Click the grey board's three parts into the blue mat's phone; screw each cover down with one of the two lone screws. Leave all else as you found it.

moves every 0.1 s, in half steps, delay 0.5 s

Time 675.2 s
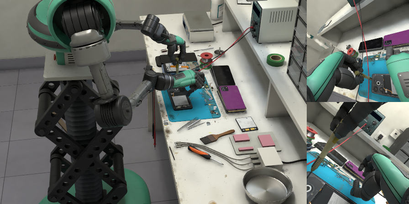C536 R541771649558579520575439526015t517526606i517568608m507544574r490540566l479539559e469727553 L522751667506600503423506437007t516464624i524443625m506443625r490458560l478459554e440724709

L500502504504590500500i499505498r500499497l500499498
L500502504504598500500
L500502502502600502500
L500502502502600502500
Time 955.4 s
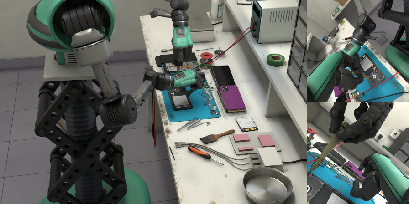C536 R541771649558579520575438526016t517525606i517568607m506544574r490541566l479539560e473726552 L523751667502600500498500600006t515464624i524444625m506442625r490458558l479459553e462682742

L504500508492500502500t500495499r500500501l500501501
L505500512486500505500
L504500508488500503500t501496499i500502499m500502499r500501502l501501502
hold
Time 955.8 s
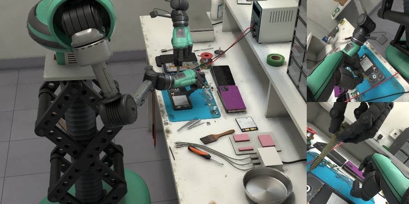C536 R541771649558579520575438526016t517525606i517568607m506544574r490541566l479539560e473726552 L523751667502600500498500600006t515464624i524444625m506442626r490458557l478459552e462682742

L500500500500500500500r500501502l501500502
L500500500t500497499
Lr500500502
hold
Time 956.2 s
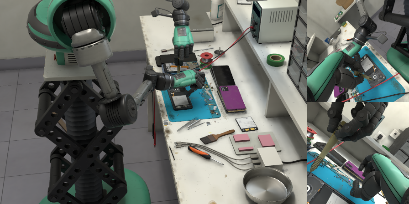C536 R541771649558579520575438526016t517525606i517568607m506544574r490541566l479539560e473726552 L524752668500600493498507600006t515464625i524444625m507442626r490458558l478460553e461683742

Lt500495499
hold
Lr499500499
hold
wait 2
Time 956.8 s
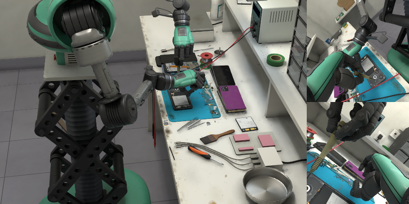C536 R541771649558579520575438526016t517525606i517568607m506544574r490541566l479539560e473726552 L524752668500600493498507600007t515465625i524444625m507442626r490459561l479460555e461683742

Lt500496499
Lt500497499r500500501
Li499501500l500501501
hold
Lr500500501
Li500502499
hold
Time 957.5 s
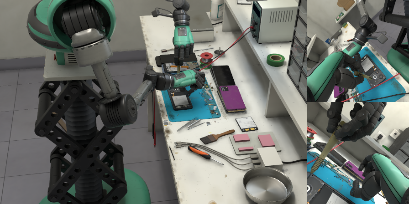C536 R541771649558579520575438526016t517525606i517568607m506544574r490541566l479539560e473726552 L524752668500600493498507600006t515464625i524444625m507442626r490459561l479460555e461683742

hold
Lt501495499
Lr500500499
Ll501499499
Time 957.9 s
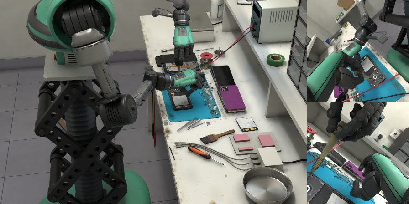C536 R541771649558579520575438526016t517525606i517568607m506544574r490541566l479539560e473726552 L524752668500600493498507600007t515465625i524444626m507442626r490459562l478461556e461683742

Li499503499
hold
L502500504t500496499i499502500
L504500508
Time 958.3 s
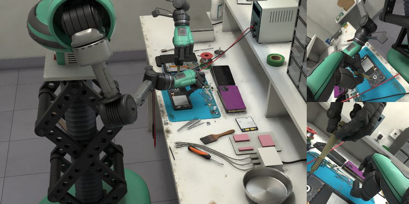C536 R541771649558579520575438526016t517525606i517568607m506544574r490541566l479539560e473726552 L524752668500600493498507600006t516464625i524444625m507442626r490459562l478461556e461683742

L504500506t500497499
Lr500500501l500501501
Lt500498499m500501499
Li500501499r500500502l500501502
hold
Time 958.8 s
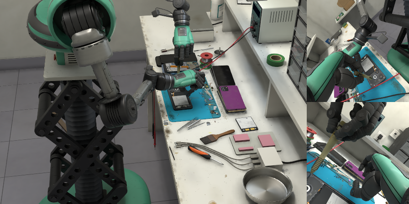C536 R541771649558579520575438526016t517525606i517568607m506544574r490541566l479539560e473726552 L524752669500600493498507600006t516464625i524444626m507442626r490459561l479460555e461683742

Lt500495499i500502499m500502499
Lt500494498m500503499r500500499l500499499
Lt500492498i499504499r500500497l501499498
Lm499504499
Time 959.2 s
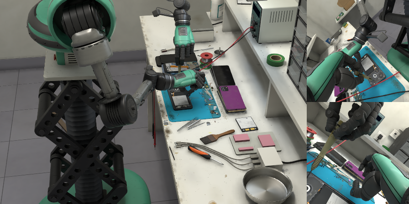C536 R541771649558579520575438526016t517525606i517568607m506544574r490541566l479539560e473726552 L524752669500600493498507600007t515465625i524444626m507442625r490459562l479461556e461683742

Lt500494498r500500497l500499498
Lt501494498r500499498l500500498
Lt501495499i499503499m500503499l500500498
Ll500500499
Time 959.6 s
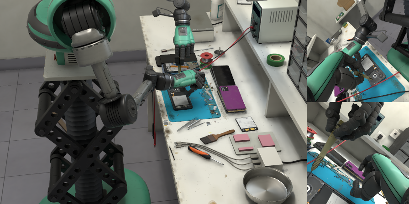C536 R541771649558579520575438526016t517525606i517568607m506544574r490541566l479539560e473726552 L524752669500600493498507600006t515464624i524444625m507442625r490459563l478460557e461683742

Lt500495499m500502499
Lt500495499r500500501l500500501
hold
Lt500496499i500502500
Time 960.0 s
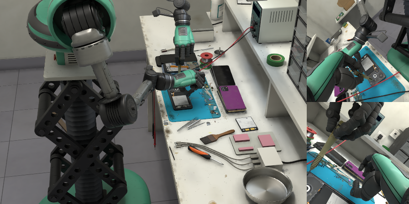C536 R541771649558579520575438526016t517525606i517568607m506544574r490541566l479539560e473726552 L524752669500600493498507600006t515464624i524444625m506443625r490459559l478460554e461683742

Lm500501499r500501501l501500501
Lt500498499i500501499r500501502l501500502
Ll501501502
Lr500500502l500501502
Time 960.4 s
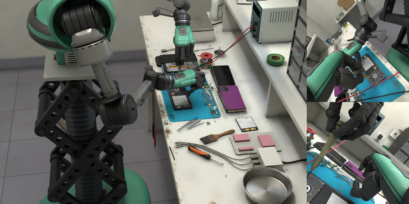C536 R541771649558579520575438526016t517525606i517568607m506544574r490541566l479539560e473726552 L524752669500600493498507600006t515464625i524444625m506443625r490458559l478460554e461683742

Lt500496499i499502500
Lt501493498i499503499m500503499r500500499l500500499
Lt501491498i499504499r500500497l500499498
Lt501492498l501499498
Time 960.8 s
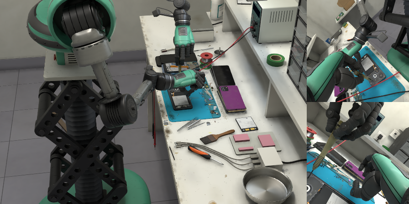C536 R541771649558579520575438526016t517525606i517568607m506544574r490541566l479539560e473726552 L524752669500600493498507600007t515465625i524444625m506442625r490459561l479460555e461683742

Lt500494498r500499497l501499498
Ll500499498
Lt500496499i499503499
Lr499500500
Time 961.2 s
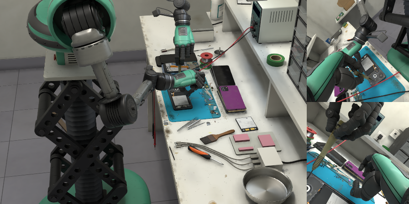C536 R541771649558579520575438526016t517525606i517568607m506544574r490541566l479539560e473726552 L524752669500600493498507600006t515464624i524444625m506442625r490459562l478461556e461683742

Ll500501501
Lm500502499r500500501
hold
L500498500r500500501
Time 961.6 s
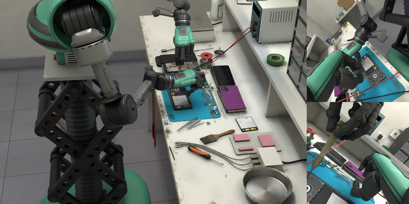C536 R541771649558579520575438526016t517525606i517568607m506544574r490541566l479539560e473726552 L524752669500600493498507600006t515464624i524444625m506442625r490458559l479459553e461683742

hold
L498496500l501500501
L494496500
L490498500
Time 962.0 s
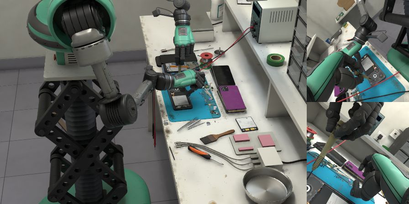C536 R541771649558579520575438526016t517525606i517568607m506544574r490541566l479539560e473726552 L524752669500600493498507600006t515464625i523444625m506442625r490458559l478460554e461683742

hold
hold
hold
L500500498
hold
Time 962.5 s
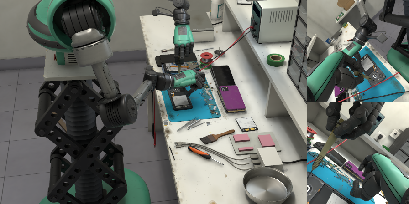C536 R541771649558579520575438526016t517525606i517568607m506544574r490541566l479539560e473726552 L523751669500600493498507600006t515464625i523444625m506442625r490459560l479460555e460682743

hold
hold
L500500500
hold
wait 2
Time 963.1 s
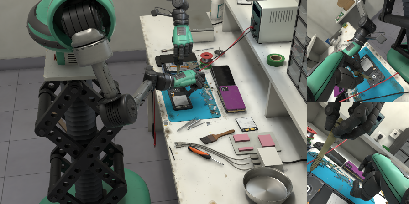C536 R541771649558579520575438526016t517525606i517568607m506544574r490541566l479539560e473726552 L523751669500600493498507600006t515464625i523444625m506442625r490459560l479460555e460683743

hold
hold
L500500502
hold
L500502500
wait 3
L498498500
L498494500
L500496492506500502500
